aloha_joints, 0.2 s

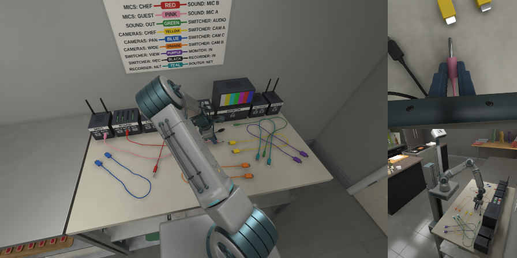R joints -31 56 -42 105 16 37 93, 537 -89 23, -12 -41 -90, -97 26 1, 14. Torso joints 587. Base. Camera 2 135 737, 66 -13 -74, -20 -98 0
[-0.547, 0.972, -0.735, 1.833, 0.276, 0.648, 1.629, 0.12, 0.587, 0.000, 0.000, 0.000]

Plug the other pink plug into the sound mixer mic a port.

[-0.565, 0.929, -0.763, 1.841, 0.257, 0.684, 1.625, 0.00, 0.587, 0.000, 0.000, 0.000]
